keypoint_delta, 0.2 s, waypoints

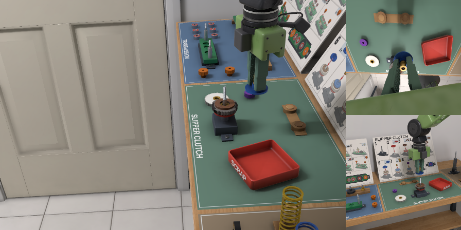R 145 429 773, 0 100 0, 31 0 -95, 17. Camera 534, -3 53 85, 100 6 0

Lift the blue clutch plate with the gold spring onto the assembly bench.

R528544492504500490498500509
